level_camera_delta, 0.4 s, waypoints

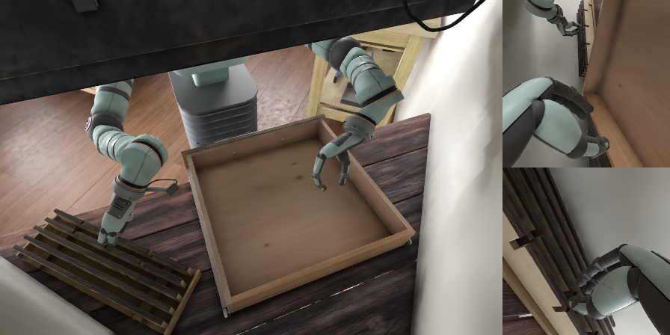R -320 548 275, -39 92 1, -34 -13 -93, 14, tips 13 26 104, 18 52 105, 3 53 105. L 162 480 357, 4 84 -54, 96 12 26, 36, tips 13 -15 104, 18 -63 105, 4 -64 105. Base. Camera 1452, -3 76 65, 100 3 0

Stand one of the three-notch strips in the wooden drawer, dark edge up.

R500533501500500500499t500500500i500500500m500500500 L500500500500500500501t500500500i500500500m500499500 B500500500
